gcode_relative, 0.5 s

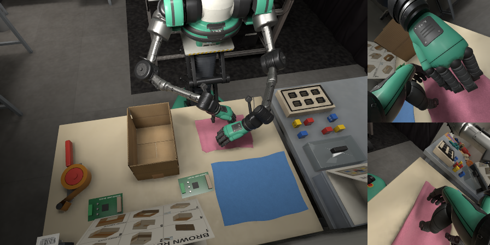R 472 -32 843, 0 -1 -100, 0 100 -1, 60, tips 15 9 124, 21 84 125, 4 85 125, -12 85 121, -28 87 109. L 571 -26 842, -1 1 -100, 0 100 1, 60, tips 15 -9 125, 21 -84 125, 4 -85 125, -13 -85 122, -27 -87 109. Base. Camera 964 -307 1711, -50 9 -86, 17 99 0

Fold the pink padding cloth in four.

T1 G91 G1 X0.3 Y0.1 Z-5.1 A0.0 B0.0 C0.0 S60.6
T2 G91 G1 X-0.3 Y-0.5 Z-4.6 A0.0 B0.0 C0.0 S60.5
